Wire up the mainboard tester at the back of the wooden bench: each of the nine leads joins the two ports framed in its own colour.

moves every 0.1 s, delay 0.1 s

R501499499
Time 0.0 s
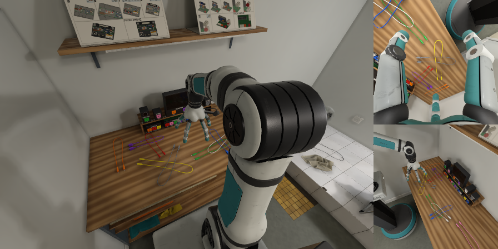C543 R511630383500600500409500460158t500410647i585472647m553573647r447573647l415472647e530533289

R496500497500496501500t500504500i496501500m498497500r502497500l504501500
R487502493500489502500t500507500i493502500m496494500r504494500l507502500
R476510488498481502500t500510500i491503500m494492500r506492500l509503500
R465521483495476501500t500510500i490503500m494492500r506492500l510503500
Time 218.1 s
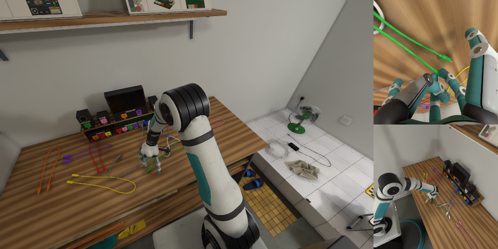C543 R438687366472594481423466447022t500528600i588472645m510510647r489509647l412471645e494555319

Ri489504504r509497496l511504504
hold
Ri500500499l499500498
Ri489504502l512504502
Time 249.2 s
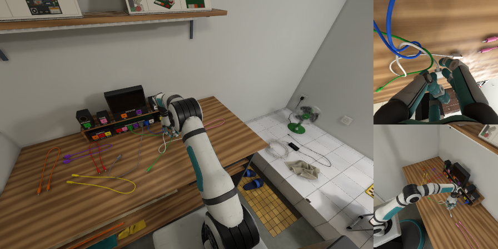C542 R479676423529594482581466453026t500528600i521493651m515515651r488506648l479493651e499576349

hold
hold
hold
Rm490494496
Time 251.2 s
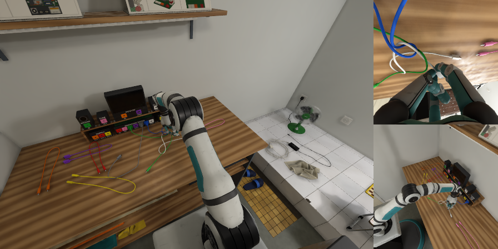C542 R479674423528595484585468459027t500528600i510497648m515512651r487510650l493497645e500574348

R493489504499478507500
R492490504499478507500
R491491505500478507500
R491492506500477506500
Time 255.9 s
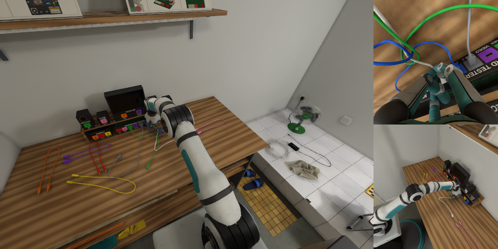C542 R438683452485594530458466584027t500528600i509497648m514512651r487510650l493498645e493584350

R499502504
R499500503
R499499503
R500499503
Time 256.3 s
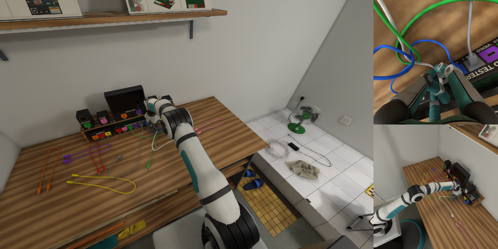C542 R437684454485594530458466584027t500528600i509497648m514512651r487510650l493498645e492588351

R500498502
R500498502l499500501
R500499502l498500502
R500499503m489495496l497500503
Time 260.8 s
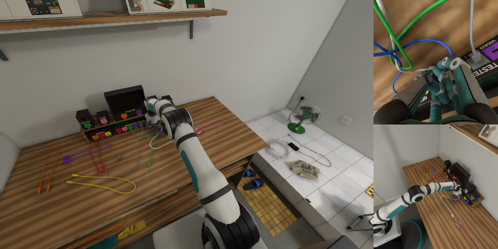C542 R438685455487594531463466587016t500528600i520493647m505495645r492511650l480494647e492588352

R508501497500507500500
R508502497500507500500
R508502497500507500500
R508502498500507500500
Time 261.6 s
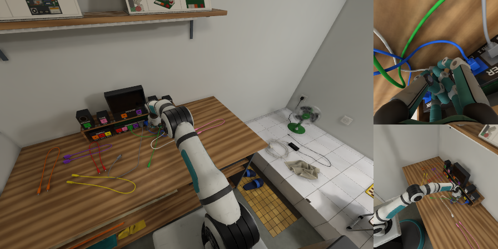C542 R444687454493594533481466592016t500528600i520493647m505495645r492511650l480494647e492586351

hold
R501500499500505500500
R500500499500510500500
R500501500500511500500
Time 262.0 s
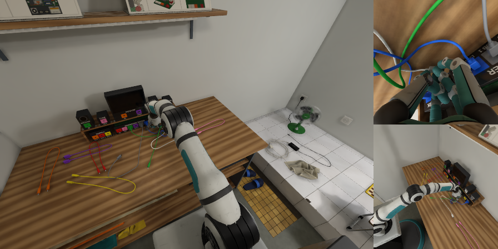C542 R444687454495594533484466593016t500528600i520493647m505495645r492511650l480494647e492586351

R500501500500511500500
R500501500501512500500
R500500499501512500500
R501501499500511500500
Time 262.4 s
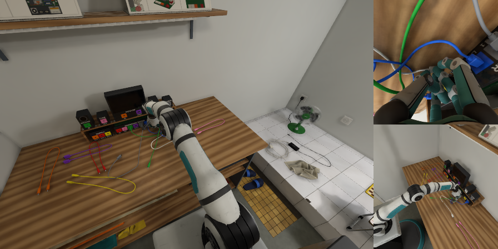C542 R443688454501594534500466594016t500528600i520493647m504495645r492511650l481494647e490588351

R501501500500511501500
hold
R501500500500502500500
R502500499
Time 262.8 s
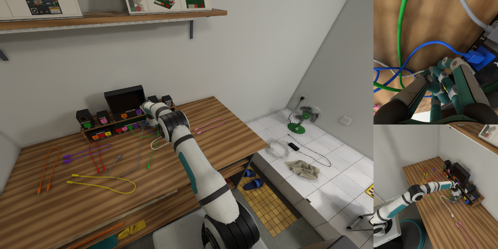C542 R443688454505594534514466593016t500528600i520493647m505496645r493511650l481494646e489591351

Rl499499501
hold
Rm506508504r495507501l499499502
Rm505510503r493509501l498499502
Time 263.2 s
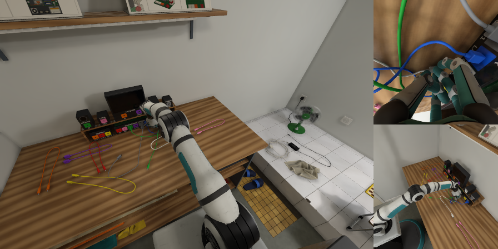C542 R443688454505594534514466593016t500528600i520493647m505496645r493511650l481494646e489591351

Rm504511503r493509501
R501500500m506510502r493509500l497499501
Rm507510502r497504500l497498501
Rm508509501r499501500l497498500
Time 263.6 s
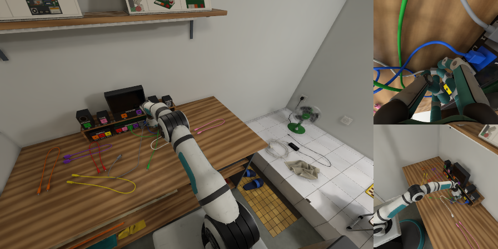C542 R444688454505594534514466593026t500528600i520493647m509505647r486520651l481494647e488591351

Rm508509500r501499500
Rm508510500l498498499
Rm504506501l500498499
Rm501502502l501499499
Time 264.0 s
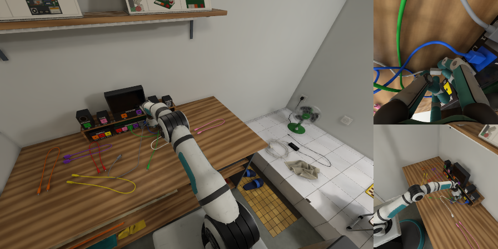C542 R443689454505594534514466593036t500528600i519493647m518515648r485521651l479493647e488591351

Rl503500500
Rl504502501
Rm499499500l502502501
Rl501503501
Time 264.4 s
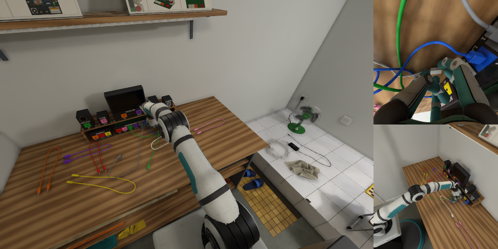C542 R444689454505594534514466593037t500528600i519493647m519518650r486521651l481493646e488591351

Rl499502501
R501496499l497501501
R501490499l496500501
R502485499500497500500m499501499r499500499l498499500
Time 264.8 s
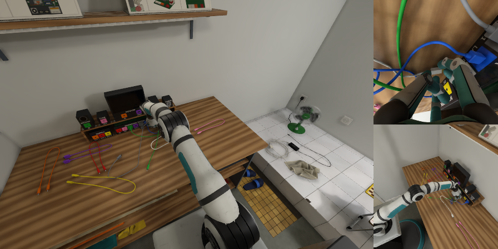C542 R443688454505594534514466593037t500528600i519493647m519517650r486521651l482495647e489591351

R504485498500490500500m498503498r499501497
R505487496500484501500m498505498r498502497l501499499
R505487496500482501500
R505487496500482500500m500503498
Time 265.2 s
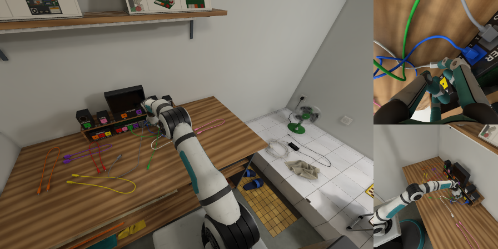C542 R444683453501594534501466594037t500528600i519493647m517519648r485521648l480495647e491584349

R504488496500482500500m500502499r499501499
R505488496500482500500
R505488497500482500500
R505488497499482500500
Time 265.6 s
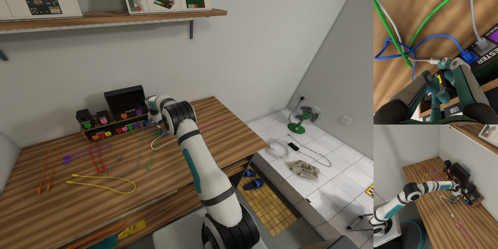C542 R445678452491594533476466591040t500528600i519493647m517522647r484523647l480494647e495578348

R505488496499482501500
R504489497500485501500
R503494498500492500500
hold
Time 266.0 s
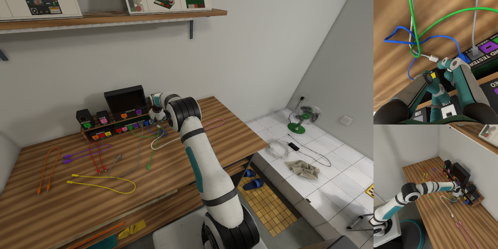C542 R447674450484594530456466583040t500528600i519493647m516523647r484523647l480494647e498574347

hold
hold
Ri512496499l488496499
Ri517495502l484494502
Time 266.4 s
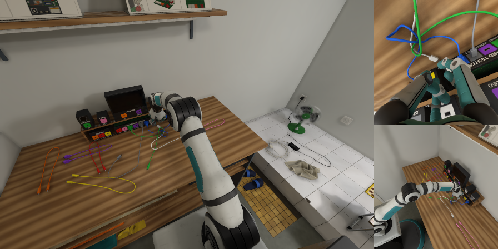C542 R447673450483594529452466581040t500528600i519493647m516523647r484523647l480494647e498574347

Ri526492506l474491506
Ri526492505l474491505
Ri527491502l474491502
Ri527491499l473491499
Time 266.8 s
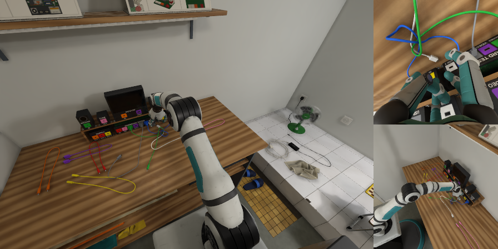C542 R447673450483594529453466581040t500528600i547485651m516523647r484523647l453485652e498574347

Ri527491497l473491497
Ri527491494l473491494
Ri526492491l474492491
Ri526492489l474492489
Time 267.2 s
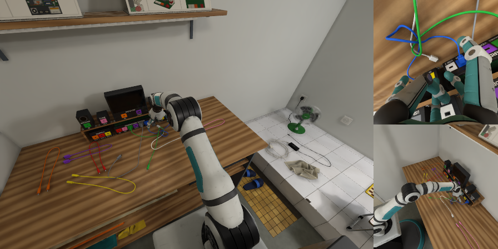C542 R447673450483594529453466581040t500528600i575476649m516523647r484523647l426476649e498574347

Ri525492486l475492486
Ri521493486l478493486
R502501500500498500500
R505511502500490500500
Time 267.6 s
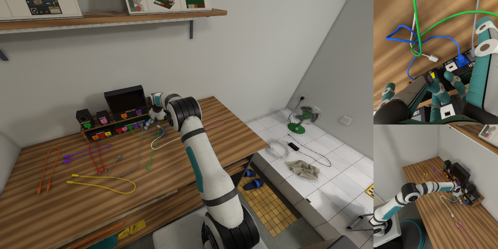C542 R447673450483594529452466581040t500528600i607465633m516523647r484523647l393465633e498574347

R509523504500482500500
R511530506501478501500
R511529506501479501500l500500499
R507524503500487500500
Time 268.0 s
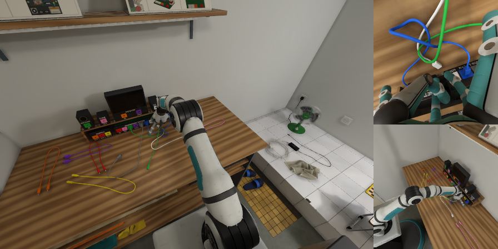C542 R449682452476594525436466568040t500528600i611464630m517523647r484523647l389464630e500579351

R503517500500495500500
R501511499
R501507499
R501504499
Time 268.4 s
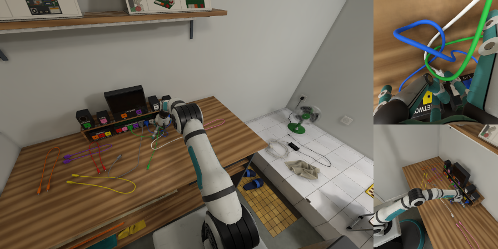C542 R451691453474594522428466560040t500528600i611464630m517523647r484523647l390464630e501584354

R501502499
hold
Rl498499498
Ri501500499l497498497
Rl495498496
Rm494492500r506492500l494497495
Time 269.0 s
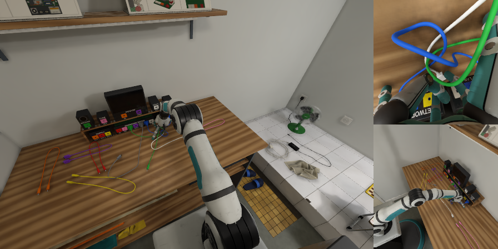C542 R451692452474594522428466560040t500528600i611464629m517523647r484523647l389464630e501585355

Ri501499499m493490501r507490501l496498497
Ri502499498l501500501
Ri501499499m492491500r508491500l504502503
Rm489490498r510491498
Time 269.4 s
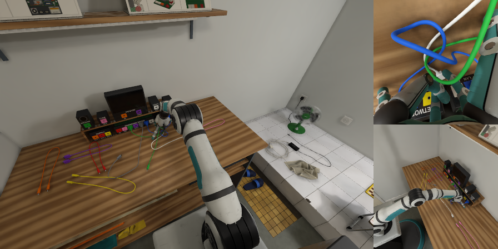C542 R451691453473594522428465560033t500528600i611464629m515517650r486517650l385462627e501585355

Rm488491496r512491496l502501501
Rr512492496
Rr512494496
Rm488495495r511496496
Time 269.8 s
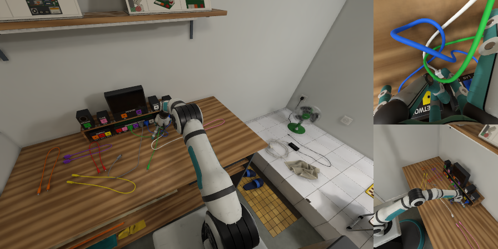C542 R450691453473594523428465560029t500528600i612463629m514514651r486513651l390464630e501585355

hold
hold
R502502498
R502499498
R502495498
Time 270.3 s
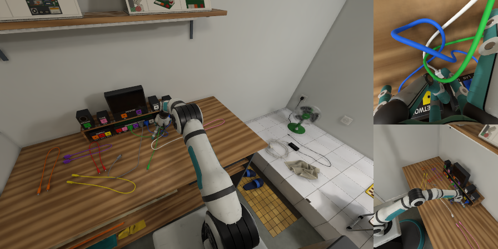C542 R450691453473594523428465560029t500528600i612463629m514513651r486513651l390464630e501585355

R501491499
R500484500500502500500
R499480500500504500500
R498475499500507500500
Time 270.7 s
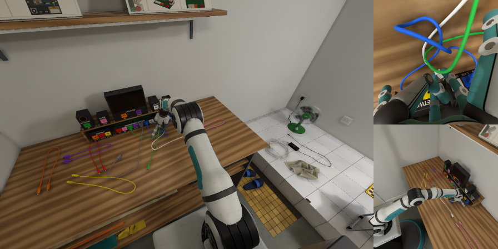C542 R451686453474594523429465562028t500528600i612463629m514512650r486512650l390464630e501583354

R498472498500509500500
R497469498500510500500
R497471498500511500500
R496474499500510500500
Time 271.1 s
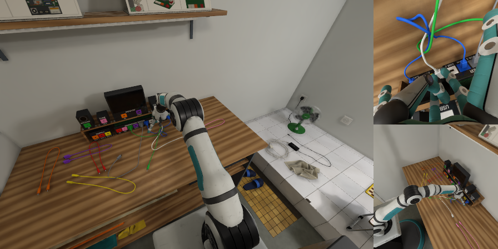C542 R449674452477594526438465571028t500528600i612463629m514512650r486512650l390464630e501577350

R497477499500509500500
R498483499500507500500
R499489499500505500500
R500494499500503500500
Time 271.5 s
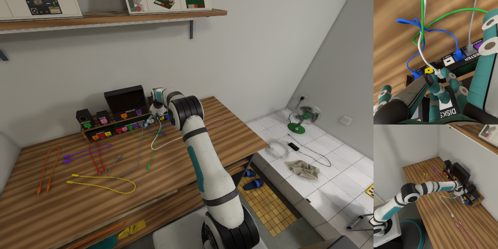C542 R448666452481594529447466578028t500528600i612463629m514512650r486512650l390464630e500573347

hold
hold
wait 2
Ri499501501l506502505
Ri488504509l518506513
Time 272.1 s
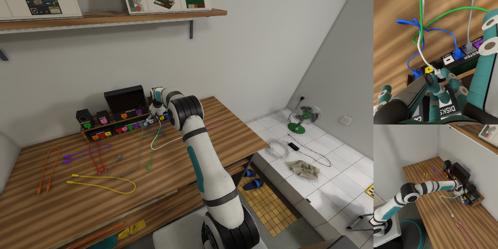C542 R447666452481594529449466579028t500528600i612463629m514512650r486512650l390464630e500572347

Ri480507514l524508515
Ri476508515l525508513
Ri475508512l526509510
Ri474509509l526509507
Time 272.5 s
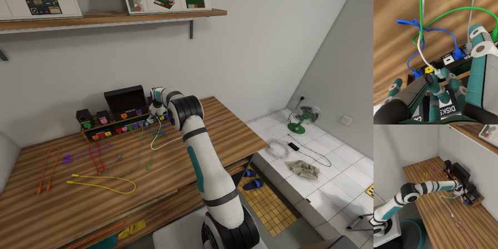C542 R447666452481594529449466579028t500528600i592470643m514512650r486512650l414472645e500572347

Ri474509507l524508506
Ri477508505l521507504
Ri480506504l520506503
Ri481506502l520506501
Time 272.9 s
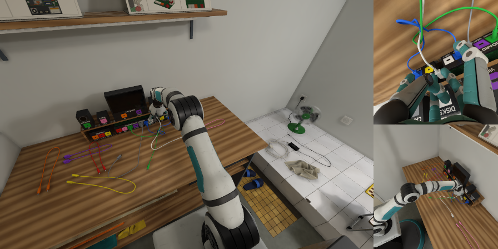C542 R447666452481594529449466579028t500528600i563480652m514512650r486512650l442481653e500572347

Ri481506501l520506500
Ri481506500l520506499
Ri498501498l502501498
Ri476508493l523507493
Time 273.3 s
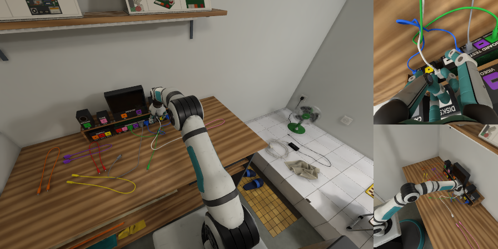C542 R447666452481594529449466579028t500528600i541487653m514512650r486512650l465488653e500572347

Ri483505498l518506497
Ri486504500l515505499
Ri488504500l514505497
Ri485505497l514505495
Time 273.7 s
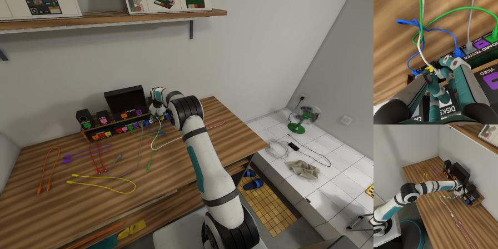C542 R447666452481594529449466579028t500528600i526491651m514512650r486512650l480493650e500572347

Ri483506495
Ri486504495
hold
hold
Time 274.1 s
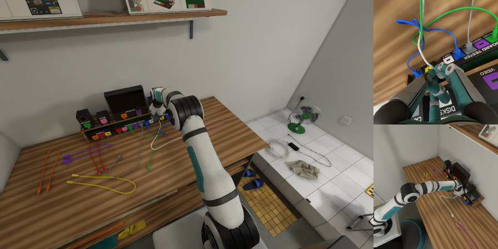C542 R447666452481594529449466579028t500528600i509497647m514512650r486512650l492498646e500572347

hold
R494506496499503500500i495502498l504500499
R487513492498506500500i493502496l505501498
R483522491498507499500i491503495l507501498
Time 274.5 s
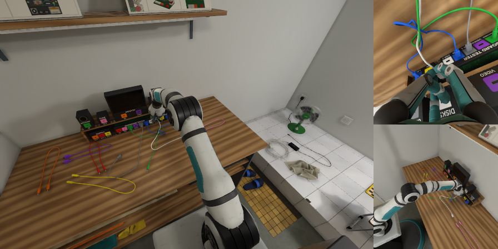C542 R445668451482594528451467580028t500528600i508498647m514512650r486512650l493498646e499573347

R484526494499506499500i490503494l508501497
R488527499499506499500l507500496
R492522503499505500500i497500498l505500496
R495516506
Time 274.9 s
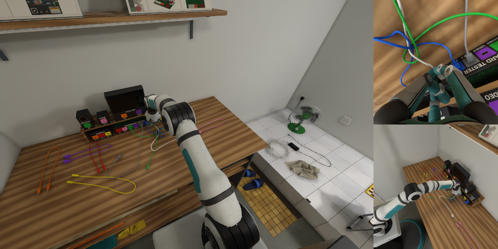C542 R439679450487595528458469585028t500528600i505499645m514512650r486512651l495498646e494580349

R497511506
R498505505
R499501504
R499499503
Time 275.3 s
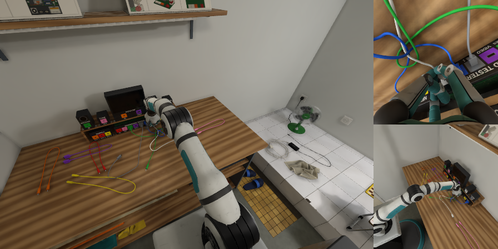C542 R437683452487595528459469586028t500528600i506499645m514512650r486512651l495498645e492587351

R500500502
hold
hold
Ri500499500l499500500
Rl499500501
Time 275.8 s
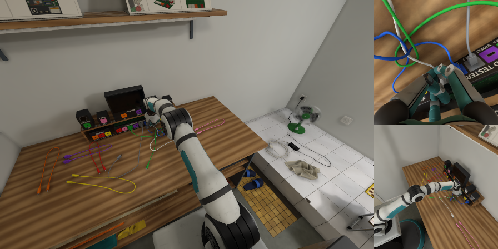C542 R437683453486595528459469586028t500528600i506499645m514512650r486512651l495498645e492588352

hold
Ri500499501l499500501
Rl499500501
Ri500499501
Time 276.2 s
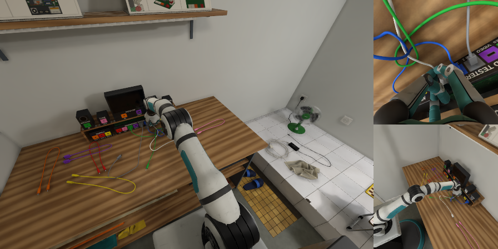C542 R437683453486595528459469586028t500528600i506498645m514512650r486512651l494498645e492588352

hold
Ri508497500m500500501r501500500l492497500
Ri511497501m500501500r501500500l489496501
Ri511497501m499500500r501500500l489496501
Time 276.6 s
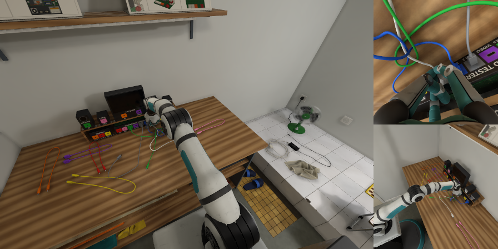C542 R437683453486595528459469586028t500528600i506498645m514512650r486512651l493498646e492588352

Ri508498500r501500499l494498500
Ri501500500l500500499
hold
Ri497501500r501499500l502501500
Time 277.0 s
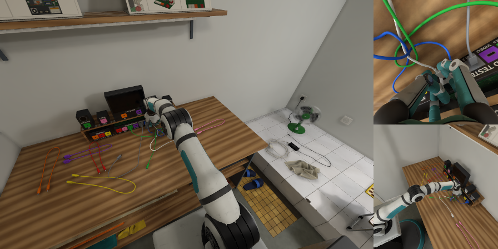C542 R437683453486595528459469586029t500528600i517495646m515512651r485513651l484495646e492588352

hold
hold
hold
R501497500
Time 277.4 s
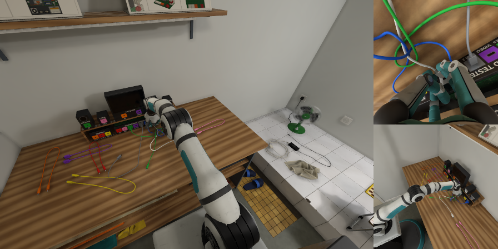C542 R437683453486595528459469586029t500528600i514496646m515512651r484512651l486495646e492588352

R501496500499500499500
R501497500
R500498500
hold
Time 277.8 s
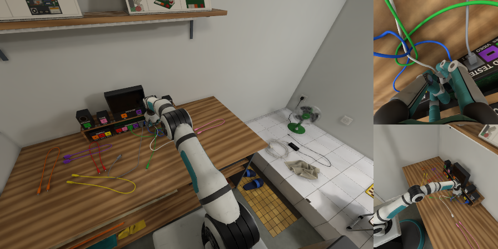C542 R437683454487596527459470586029t500528600i514496646m515512651r484512651l486496646e491589352

hold
hold
R501499501501500501500
hold
R501499501
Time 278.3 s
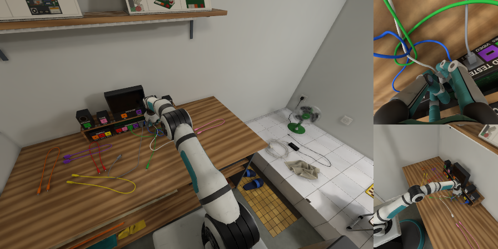C542 R437683454487595527459470586029t500528600i514496646m515512651r484512651l486496646e491589352

R501499501
R501499501i501499501l500500501
R501499501l499500501
hold
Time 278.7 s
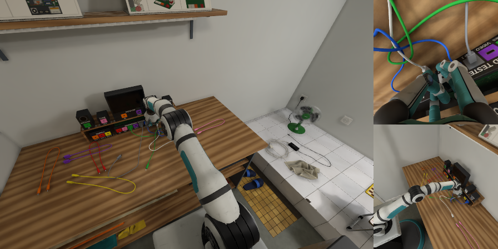C542 R437683454487595528459469586028t500528600i514495646m514512651r485512651l485495646e491590352

Ri501500500
hold
hold
hold
